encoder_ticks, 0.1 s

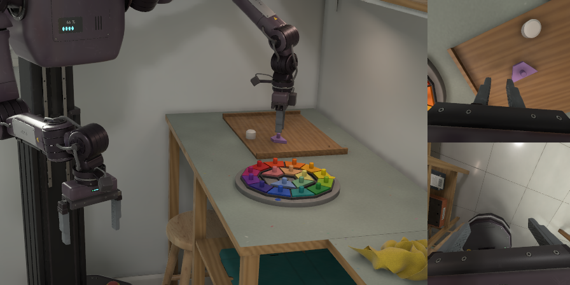R joints 7 -4 -1 92 -24 -100 25, 480 -168 811, 0 0 -100, 0 -100 0, 110. L joints 48 102 -86 90 -52 8 118, 256 613 854, 0 0 -100, -60 80 0, 28. Torso joints 778. Base. Camera 1632 -748 1465, -74 59 -33, 61 79 3
2128,2003,2040,3092,1778,916,2328,110,2592,3208,1069,3072,1453,2139,3394,28,778,0,0,2048

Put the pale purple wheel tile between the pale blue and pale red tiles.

2128,2004,2040,3090,1778,916,2328,110,2570,3230,1039,3043,1496,2176,3358,28,778,0,0,2048
